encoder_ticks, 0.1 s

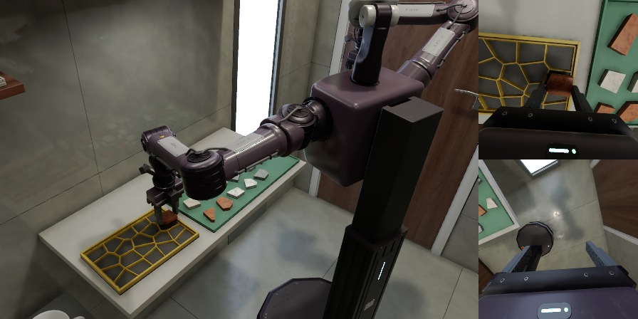R joints 8 134 5 122 -74 44 128, 355 -364 313, 0 0 -100, 0 -100 0, 110. L joints 99 102 -112 108 -78 -6 -70, 308 502 50, 0 0 -100, 25 -97 0, 54. Torso joints 749. Base. Camera -572 862 908, 67 -48 -56, -56 -82 3
2135,3574,2108,3441,1211,2544,3506,110,3175,3207,773,3275,1161,1981,1252,54,749,0,0,2048

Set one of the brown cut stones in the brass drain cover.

2135,3574,2108,3441,1211,2544,3506,110,3173,3208,774,3273,1162,1979,1250,45,749,0,0,2048
